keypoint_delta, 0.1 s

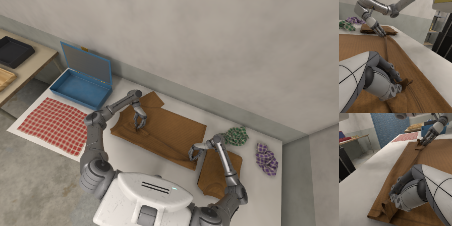R 326 1146 255, -25 71 -66, -93 0 36, 0, tips 19 53 130, 25 61 136, 6 59 135, -11 54 132. L -88 1144 487, -25 72 -65, -91 5 41, 1, tips 18 -45 133, 25 -61 135, 7 -63 136, -11 -57 131. Base. Camera 1982, 12 87 47, 99 -14 0

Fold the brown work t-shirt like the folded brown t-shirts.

R499498499t500507497i498488496m500494497r500500500 L499494496504500499496500503t501486494i498511496m500506497r500500501 B500500500
